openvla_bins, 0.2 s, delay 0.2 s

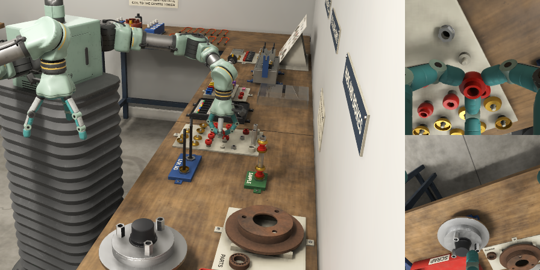R -370 -20 1235, -3 92 40, 88 -17 44, 142, tips 0 -82 147, 71 41 147, -71 41 147. L 71 2 1781, -3 92 40, -15 39 -91, 20, tips 0 19 132, 16 -9 132, -15 -9 132. Base. Camera 776, 3 -91 -40

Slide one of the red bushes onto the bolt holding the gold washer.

128 128 128 128 128 128 255 128 128 128 128 128 128 128 128 128 112 112 93 128 128 128 9 128 128 128 128 128 128 128 128 128 128 128 128
